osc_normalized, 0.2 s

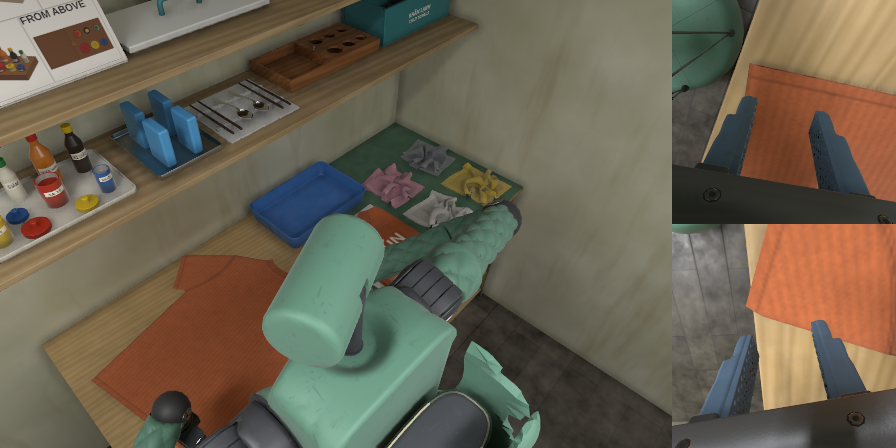R 385 -321 121, 0 0 -100, 98 20 0, 41. L 398 220 122, 0 -1 -100, 98 21 0, 41. Base. Camera -222 316 1440, 49 -51 -71, -71 -70 0

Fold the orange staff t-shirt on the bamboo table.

[0.008, 0.106, -0.189, 0.000, 0.000, 0.000, 0.25, -0.014, -0.090, -0.190, 0.000, 0.000, 0.000, 0.25, 0.000, 0.000, 0.000]
